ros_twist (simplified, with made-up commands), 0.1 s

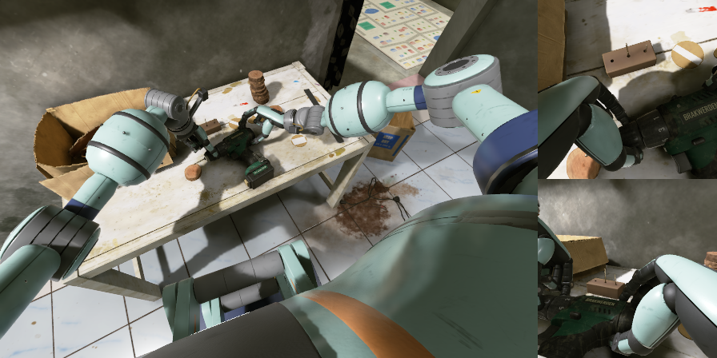R 619 -129 38, 9 69 -72, 89 27 37, 42, tips 15 14 124, 24 72 126, 6 71 126, -10 43 55. L 584 -7 32, -39 -40 -83, -81 -28 52, 18, tips 16 -24 124, 16 -70 125, 7 -44 63, -10 -43 56. Camera 111 -23 596, 49 -17 -85, -33 -95 0

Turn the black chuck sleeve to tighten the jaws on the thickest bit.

right_twist: {linear: {x: 0.000, y: 0.000, z: 0.000}, angular: {x: 0.00, y: 0.00, z: 0.00}}
right_gripper: {position: 0.027}
right_thumb: {thumb_x: 0.000, thumb_y: 0.000, thumb_z: 0.000}
right_index: {index_x: 0.000, index_y: 0.000, index_z: 0.000}
right_middle: {middle_x: 0.000, middle_y: 0.000, middle_z: 0.000}
right_ring: {ring_x: 0.000, ring_y: 0.000, ring_z: 0.000}
left_twist: {linear: {x: 0.002, y: 0.006, z: 0.007}, angular: {x: 0.11, y: -0.47, z: 0.01}}
left_gripper: {position: 0.003}
left_thumb: {thumb_x: 0.000, thumb_y: 0.000, thumb_z: 0.000}
left_index: {index_x: 0.000, index_y: 0.000, index_z: 0.000}
left_middle: {middle_x: 0.000, middle_y: 0.000, middle_z: 0.000}
left_ring: {ring_x: 0.000, ring_y: 0.000, ring_z: 0.000}
